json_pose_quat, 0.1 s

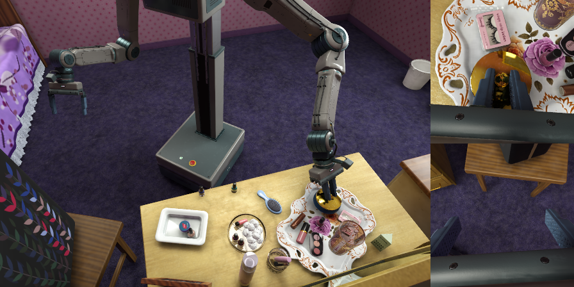R 585 -244 917, 48 20 -85, 51 -86 8, 110. L 383 806 829, 29 50 -82, 87 -49 1, 18. Camera 972 683 1655, -55 -32 -77, -49 87 -1
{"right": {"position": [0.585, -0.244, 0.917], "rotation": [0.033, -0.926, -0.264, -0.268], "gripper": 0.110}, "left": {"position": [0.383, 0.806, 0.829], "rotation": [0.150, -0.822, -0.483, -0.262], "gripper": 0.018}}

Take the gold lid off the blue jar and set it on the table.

{"right": {"position": [0.586, -0.244, 0.917], "rotation": [0.034, -0.926, -0.263, -0.269]}, "left": {"position": [0.383, 0.806, 0.842], "gripper": 0.000}}
